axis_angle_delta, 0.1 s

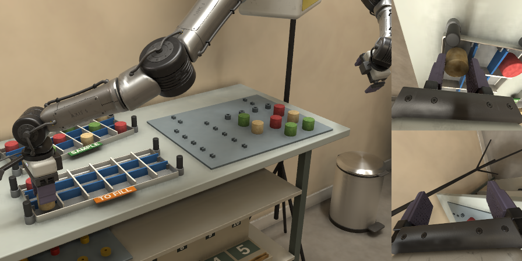R -250 -231 159, 37 -62 -69, -49 50 -71, 94. L 353 700 57, 0 0 -100, 85 -52 0, 37. Base. Camera -371 1382 644, 39 -82 -42, -90 -43 0

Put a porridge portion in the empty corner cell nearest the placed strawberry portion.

right position: 0.0 0.0 0.0
left position: 0.0 0.0 -1.3; rotation: 0.60 0.19 0.78 0.1; gripper: 3.3
